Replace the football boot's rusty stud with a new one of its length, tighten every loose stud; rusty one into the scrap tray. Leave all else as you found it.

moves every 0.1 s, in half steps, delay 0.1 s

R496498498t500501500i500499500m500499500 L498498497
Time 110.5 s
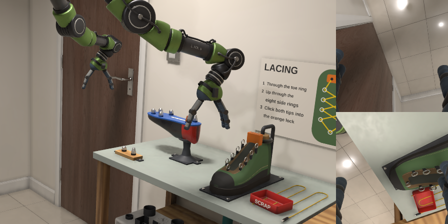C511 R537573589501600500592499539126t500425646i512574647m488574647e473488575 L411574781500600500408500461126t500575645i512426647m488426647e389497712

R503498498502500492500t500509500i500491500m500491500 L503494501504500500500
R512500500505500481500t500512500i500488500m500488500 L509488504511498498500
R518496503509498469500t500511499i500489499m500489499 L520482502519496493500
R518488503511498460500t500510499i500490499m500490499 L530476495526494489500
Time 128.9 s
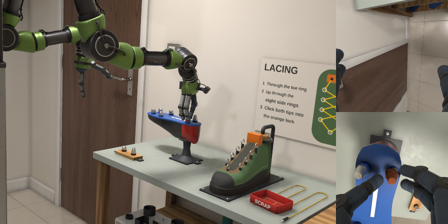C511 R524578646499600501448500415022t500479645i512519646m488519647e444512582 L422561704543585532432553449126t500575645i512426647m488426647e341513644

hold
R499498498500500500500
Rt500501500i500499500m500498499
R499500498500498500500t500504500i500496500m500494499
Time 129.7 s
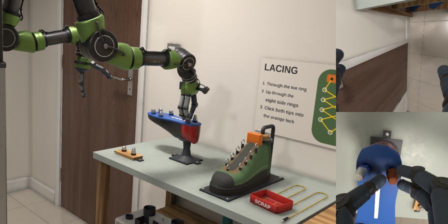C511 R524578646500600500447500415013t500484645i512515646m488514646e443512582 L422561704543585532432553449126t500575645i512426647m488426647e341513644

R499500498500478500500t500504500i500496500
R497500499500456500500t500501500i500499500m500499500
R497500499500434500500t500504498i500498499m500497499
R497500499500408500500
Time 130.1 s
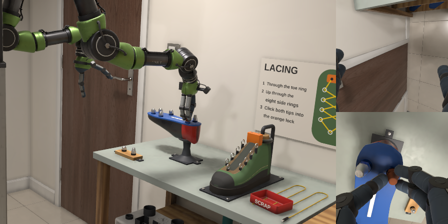C511 R524578646500600500463500407009t500486646i512512647m488511646e444512583 L422561704543585532432553449126t500575645i512426647m488426647e341513644

R497500499500386500500t500506498i500496499m500496499
R496498498500372500500i500495498m500498499
R496498498501368502500t500505499
R498498497501366502500
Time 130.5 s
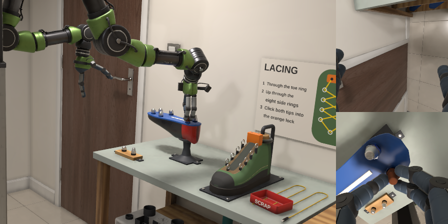C511 R523578646501600499531499405006t500487645i512512646m488509646e453507586 L422561704543585532432553449126t500575645i512426647m488426647e341513644

R497498499500366500500
R496498498499366498500
R496498498499366498500t500505498i500496499m500498499
R498498497498366497500
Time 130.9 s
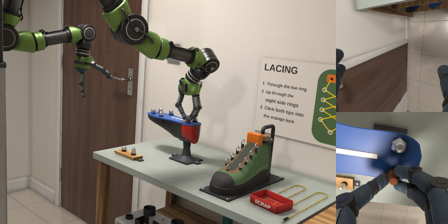C511 R523578646502600500591498459005t500488645i512511646m488509646e466498594 L422561704543585532432553449126t500575645i512426647m488426647e341513644

R498498497498366497500t500506497i500495499m500496499
R498498497501366497500
R498498497499366498500t500508497i500494498m500495498
R498500497499364498500
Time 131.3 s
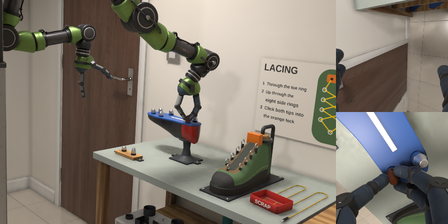C511 R523578645503600502592496539005t500488645i512511646m488509646e473488604 L422561704543585532432553449126t500575645i512426647m488426647e341513644

R499500498497364499500t500509496i500493497m500494497
R499500498497364499500
R499500498496366500500
R499498498497366499500
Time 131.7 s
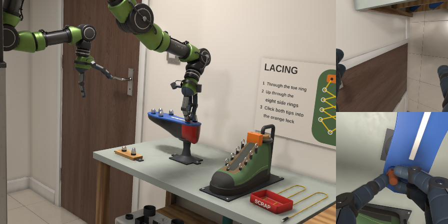C511 R524578645500600503533497594004t500488644i512511646m488509646e469488608 L422561704543585532432553449126t500575645i512426647m488426647e341513644

R497498499496364498500
R497500499498364497500
R497500499498364497500
R497500499500364496500
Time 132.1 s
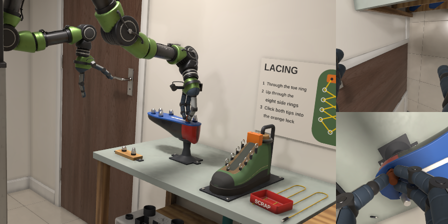C511 R524578645498600501453498588005t500488644i512511646m488509645e457499603 L422561704543585531432553449126t500575645i512426647m488426647e341513644

R497500499500364496500
R497498499501364497500
R497498499501366497500
R497498499502382496500
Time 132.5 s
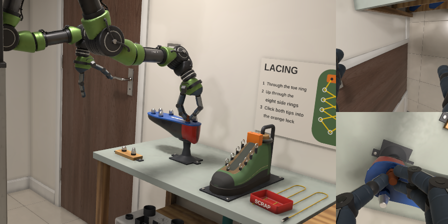C511 R524578645498600499403498524005t500488644i512511645m488508645e446508593 L422561705543585531432553449126t500575645i512426647m488426647e341513644

R497498499504404495500
R499498498504438495500
R499498498503468498500
hold
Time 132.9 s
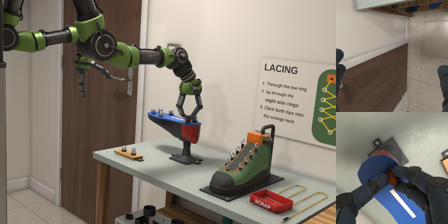C511 R524578646499600499404499471005t500487644i512511645m488508645e442512586 L422561704543585532432553449126t500575645i512426647m488426647e341513644

hold
hold
R498498497502502499500t500508497m500495498
R496498498502506499500t500504499i500497499m500498499
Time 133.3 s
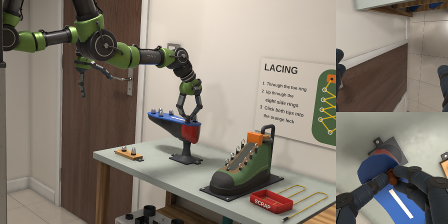C511 R524578646499600499405499468005t500488644i512511645m488508645e442512585 L422561705543585531432553449126t500575645i512426647m488426647e341513644

R498498497502514499500t500499500i500501500m500501500
R498498497502528499500t500498500i500502500m500502500
R496498498502562499500t500497500i500504500m500503500
R496496498502596499500t500497500i500505500m500504500
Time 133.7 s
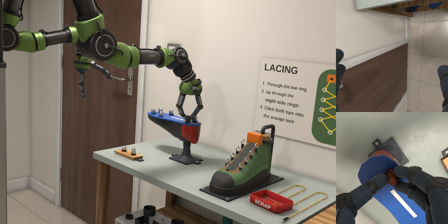C511 R524578645499600500402499479008t500485645i512512645m488510645e442512586 L422561704543585532432553449126t500575645i512426647m488426647e341513644

R499496498499622498500t500495500i500506501m500508501
R500496500499632498500t500495500i500505501
R503496501499636498500t500497500m500506501
R500496500500638500500
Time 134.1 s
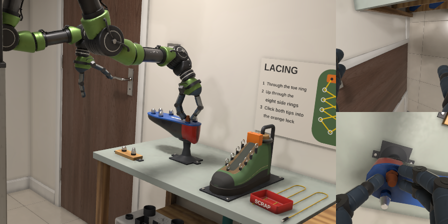C511 R523578645499600501414499550020t500479645i512518646m488517646e446508593 L422561704543585532432553449126t500575645i512426647m488426647e341513644

R499496498500638500500i500501500
R498496497501638502500
R498498497501636502500i500501500
R498498497503636501500
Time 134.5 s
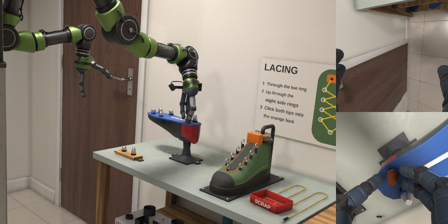C511 R524578645500600502481498598022t500479645i512519646m488519646e458498604 L422561705543585532432553449126t500575645i512426647m488426647e341513644

R498498497503636501500
R496496498503636501500
R496496498501636502500
R496496498500636500500
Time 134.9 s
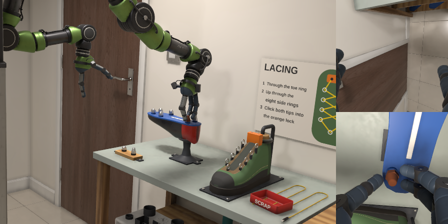C511 R523578646502600503561496579023t500479645i512519646m488519646e470488608 L422561705543585532432553449126t500575645i512426647m488426647e341513644

R498496497499638503500
R498498497499638503500
R499496498500636504500
R497498499502636503500
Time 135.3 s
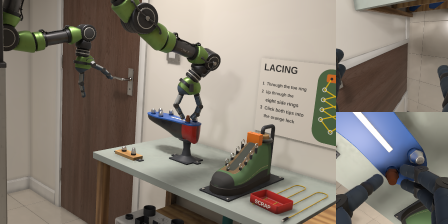C511 R523578645503600500600497506023t500479645i512519646m488519646e473488603 L422561704543585532432553449126t500575645i512426647m488426647e341513644

R497498499502636503500
R497498499502638503500
R497498499504636502500
R497498499503636501500
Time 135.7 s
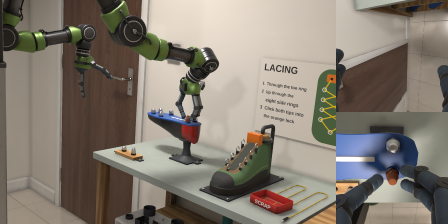C511 R524578646500600499571499429023t500479645i512519646m488519646e465499593 L422561704543585532432553449126t500575645i512426647m488426647e341513644

R496498498502636499500
R497498499502636499500
R497498499502634499500
R500498500502628499500
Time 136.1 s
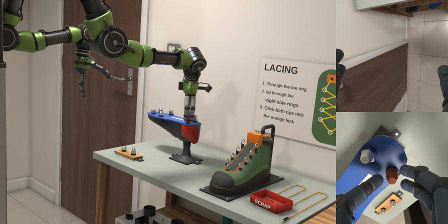C511 R524578645499600499494499400023t500479645i512519646m488519646e451509585 L422561704543585532432553449126t500575645i512426647m488426647e341513644

R500498500502594499500
R500498500502552499500
R498500501
hold
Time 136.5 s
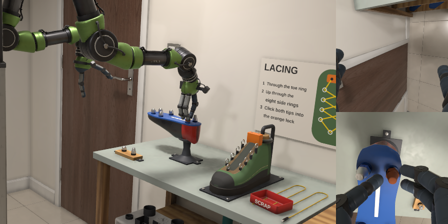C511 R524577646499600501445500417023t500479645i512519646m488519646e443512582 L422561704543585532432553449126t500575645i512426647m488426647e341513644

hold
R497500499499496498500t500501500i500499500m500499500
R497500499t500504500i500496500m500495500
R499500498500494500500
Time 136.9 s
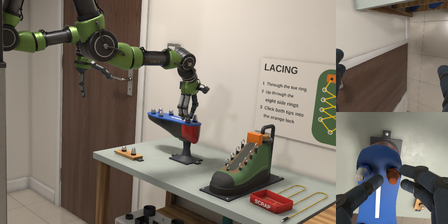C511 R524578646500600500445500416022t500480645i512519646m488519646e443512582 L422561704543585532432553449126t500575645i512426647m488426647e341513644

R499500498500492500500t500504500i500496500m500495500
R499500498500484500500t500504500i500496500m500495500
R497500499500472500500t500504500i500496500m500495500
R497500499500450500500t500504500i500496500m500497500
